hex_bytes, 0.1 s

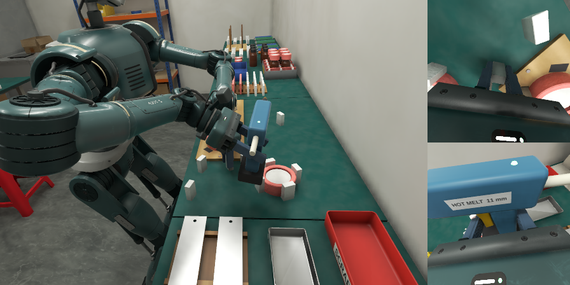R 83 320 477, 84 50 -21, -24 0 -97, 58. L 7 481 657, 0 100 -2, -37 2 93, 25. Base. Camera 513, -4 52 85, 100 8 0

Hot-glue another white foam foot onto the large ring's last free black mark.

8008008008008008008057FD7FC7A1800800800C90800800800
